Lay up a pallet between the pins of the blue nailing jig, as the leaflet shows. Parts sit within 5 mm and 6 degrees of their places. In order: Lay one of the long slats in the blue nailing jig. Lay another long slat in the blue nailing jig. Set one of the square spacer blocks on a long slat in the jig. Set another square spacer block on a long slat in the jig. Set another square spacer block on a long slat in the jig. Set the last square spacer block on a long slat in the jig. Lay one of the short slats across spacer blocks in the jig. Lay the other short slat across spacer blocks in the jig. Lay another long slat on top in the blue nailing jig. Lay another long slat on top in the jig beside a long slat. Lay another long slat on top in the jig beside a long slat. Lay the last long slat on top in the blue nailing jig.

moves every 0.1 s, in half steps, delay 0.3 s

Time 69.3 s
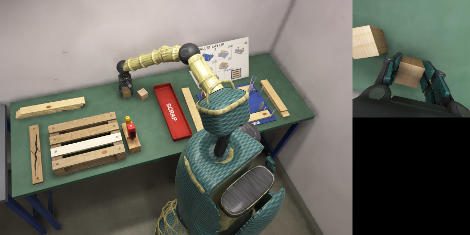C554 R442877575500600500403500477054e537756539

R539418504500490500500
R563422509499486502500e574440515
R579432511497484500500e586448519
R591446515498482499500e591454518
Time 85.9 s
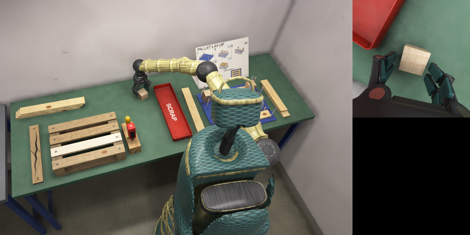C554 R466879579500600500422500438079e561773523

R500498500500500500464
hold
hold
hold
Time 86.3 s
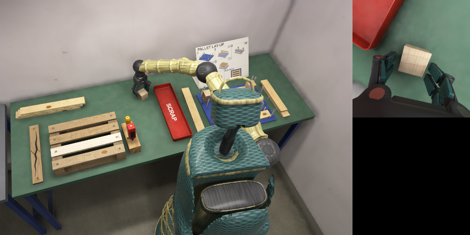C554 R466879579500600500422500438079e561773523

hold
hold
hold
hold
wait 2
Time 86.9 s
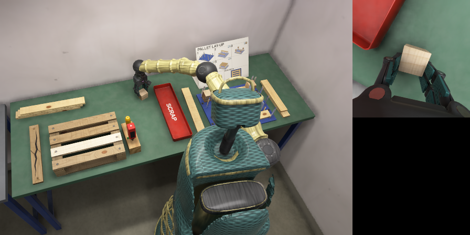C554 R467879579500600500422500438054e561773523

R502502500
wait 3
R502492500
R502480500
R502458500
R506440499
R522422499e534442506
R541414497
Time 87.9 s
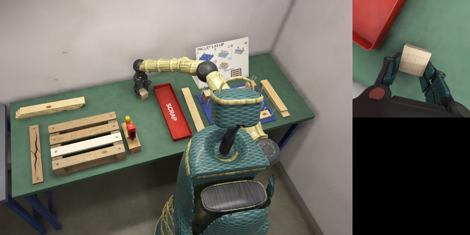C554 R467876579500600500422500438054e562770523

R565418498
R581432494498502500500
R594446493e589432511
R599456494e594442509
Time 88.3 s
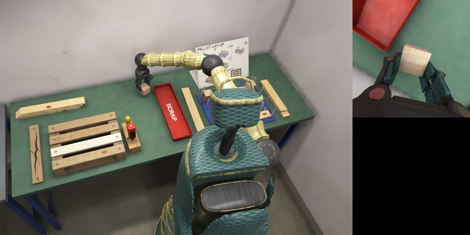C554 R473860578500600501422500437054e573754524

R605468495498502498500e594448505
R608476493
R608482493498502500500
R608486493498502500500e593464497
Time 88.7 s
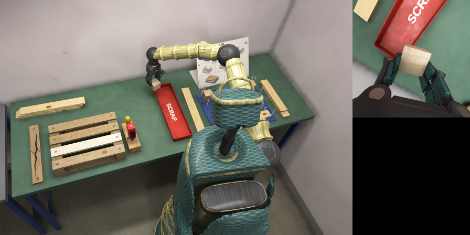C554 R493849577500600501421500438054e593740526

R610490493e595470496
R612494494498502498500e592474493
R610496493e588476491
R608498491498502500500e588478487
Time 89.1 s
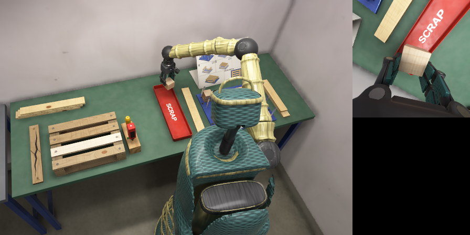C554 R516845576500600501420500439054e613731525

R608498493498502500500e587482484
R608500493e587486482
R606500493500502498500e585488480
R606500491e586488476
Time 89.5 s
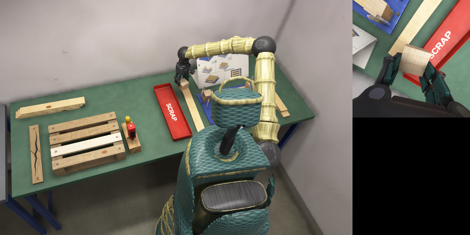C554 R540845574500600500420500441054e632726522

R606498491498502500500e584490474
R606498493498502500500e584494472
R608500493498502498500e584496470
R608498493e583498466
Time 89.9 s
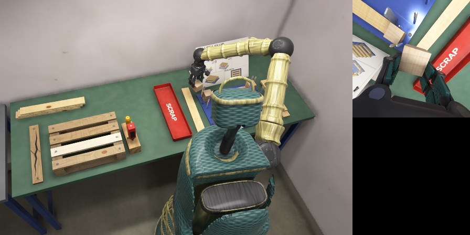C554 R563845573500600501419500441054e652723517

R608498491500502498500e583502464
R606498491
R606500493500502500500
R606498493498502500500e578510457
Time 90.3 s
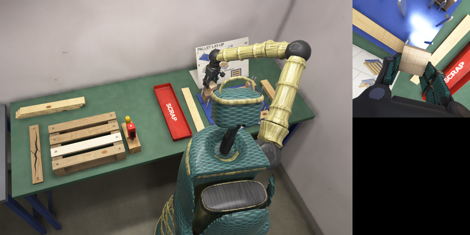C554 R587845572500600500418500443054e671723510

R602498492e576514457
R599498494e572514456
R585500494500502498500e559512461
R567498494e544510469
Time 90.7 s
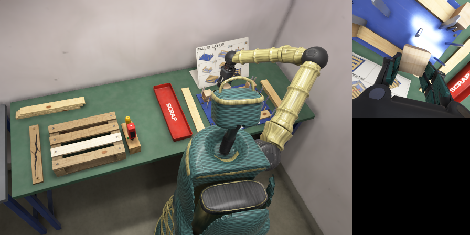C554 R610845570499600500417499444054e688725500

R547498496
R527498497
R510500497
hold
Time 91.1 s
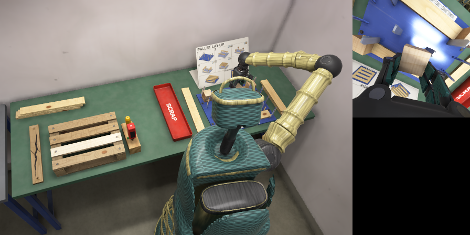C554 R628845569500600500417500444054e700727493

hold
hold
hold
R496498500
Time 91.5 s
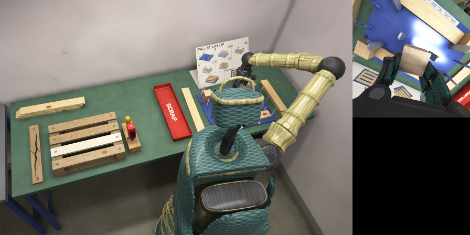C554 R630845569500600500417500444054e700727492

R494498499
hold
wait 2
B500500498
B500500489
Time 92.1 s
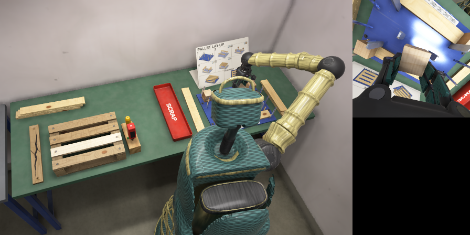C554 R630844569500600500417500444054e700727492

B500500473
R504498498 B500500457
R506498497 B500500444
B500500439
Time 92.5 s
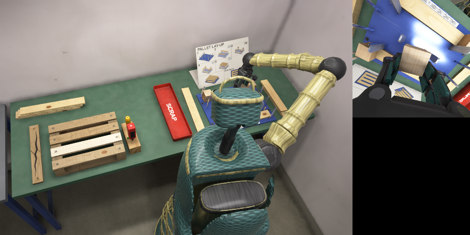C554 R636845567501600500415501448054e704727487

B500500441
B500500451
B500500465
B500500484
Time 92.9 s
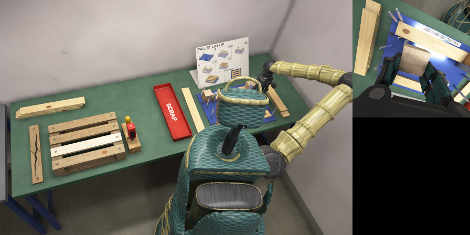C554 R668845552500600500407500463054e721727462

R494498503
hold
hold
hold
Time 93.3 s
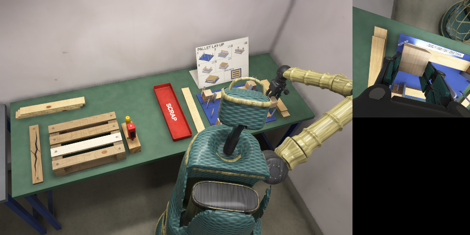C554 R679844546500600500405500469054e725727452

R500500500
hold
hold
hold
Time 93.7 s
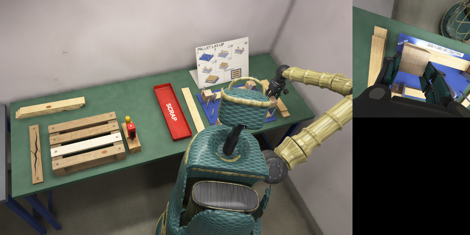C554 R678844546500600500405500469054e725727453

hold
R498496500
R496494501
hold
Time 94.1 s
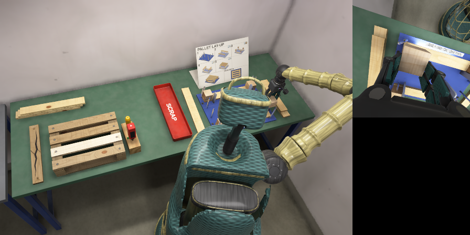C554 R678844546500600500405500469054e725727453

R498500498
R498504498
hold
hold
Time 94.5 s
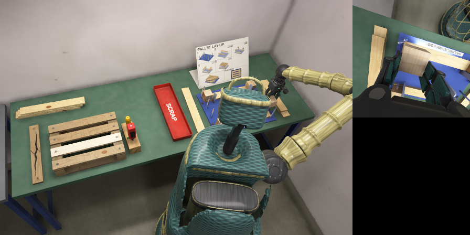C554 R678844546500600500405500469054e725727453

hold
R500506500
R502516502500498500500
R502526502
R500534502
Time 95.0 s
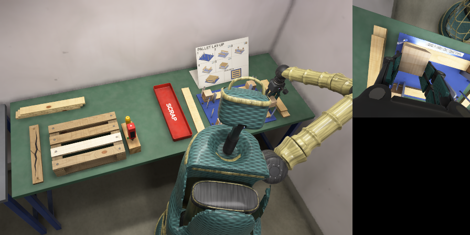C554 R678845546500600500405500469054e725727454

R498536500
R498538498e502520514
R500544498e504524516
R500552500e499522520
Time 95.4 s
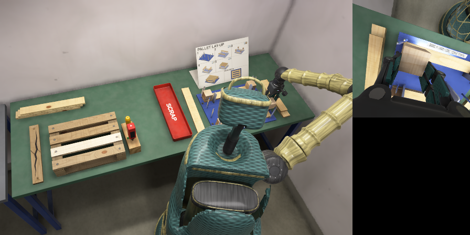C554 R678851546500600500405500468054e724729457

R500556500e496524525
R500556498e497524523
R498544498e497520519
R498534498
